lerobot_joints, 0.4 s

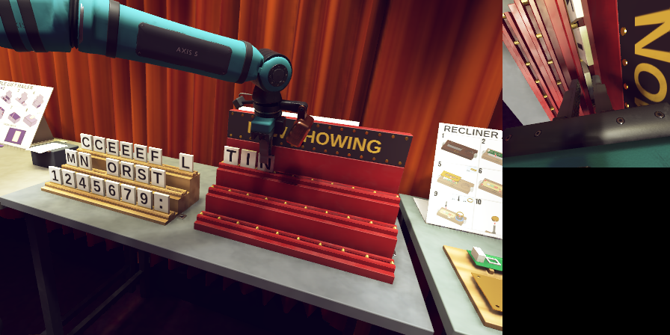R joints 56 3 94 11 72 43, 471 -536 189, 25 -5 -97, 95 -20 26, 20. Camera -261 -570 400, 94 9 -32, 12 -99 9
{"j1.pos": 56.1, "j2.pos": 3.4, "j3.pos": 93.8, "j4.pos": 11.0, "j5.pos": 72.2, "j6.pos": 43.5, "grip.pos": 18}

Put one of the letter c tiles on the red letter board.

{"j1.pos": 56.5, "j2.pos": 3.1, "j3.pos": 94.3, "j4.pos": 13.2, "j5.pos": 70.3, "j6.pos": 42.4, "grip.pos": 18}
